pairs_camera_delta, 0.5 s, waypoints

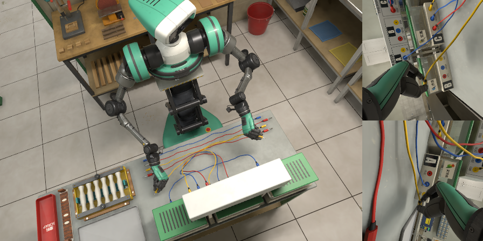R -128 369 1316, -34 92 18, 87 38 -32, 0, tips 15 37 124, 16 58 126, 6 45 63, -10 42 56, -22 42 51. L 396 77 1240, 84 49 25, 37 -84 39, 0, tips 15 -38 124, 17 -59 126, 6 -45 63, -10 -43 56, -22 -41 51. Base. Camera 1370, -12 -45 -88

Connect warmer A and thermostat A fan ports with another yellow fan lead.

R: position x=+9 y=+17 z=-26 rotation rx=-2.6 ry=-9.0 rz=-18.5 thumb thumb_x=+2 thumb_y=+19 thumb_z=-7 index index_x=+3 index_y=-19 index_z=-8 middle middle_x=+0 middle_y=+0 middle_z=+0 ring ring_x=+0 ring_y=+1 ring_z=-1 little little_x=+1 little_y=-1 little_z=+1 | L: position x=-59 y=+9 z=-79 rotation rx=+3.0 ry=+9.3 rz=+18.6 grip=+1 thumb thumb_x=+2 thumb_y=-17 thumb_z=-6 index index_x=+2 index_y=+18 index_z=-7 middle middle_x=+0 middle_y=+0 middle_z=+0 ring ring_x=+0 ring_y=+0 ring_z=+0 little little_x=+0 little_y=-1 little_z=-1 | base forward=+0 left=+0 turn_left=+0.0
